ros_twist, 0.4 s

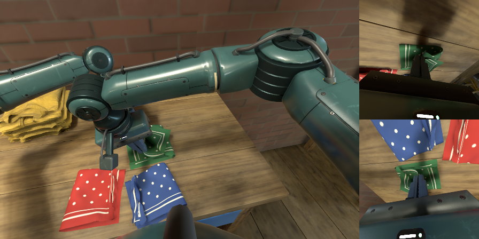R 386 104 878, 25 -20 -95, -25 93 -26, 2. L 469 133 879, -11 -30 -95, 29 -92 26, 2. Base. Head 0 42. Camera 113 0 1228, 74 0 -67, 0 -100 0

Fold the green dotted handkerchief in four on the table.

right_twist: {linear: {x: -0.013, y: 0.050, z: -0.055}, angular: {x: -0.08, y: -0.04, z: 0.02}}
right_gripper: {position: 0.000}
left_twist: {linear: {x: -0.014, y: 0.053, z: -0.056}, angular: {x: -0.09, y: -0.03, z: 0.05}}
left_gripper: {position: 0.000}
cmd_vel: {linear: {x: 0.000, y: 0.000}, angular: {z: 0.000}}
head: {pan: 0.00, tilt: 0.00}
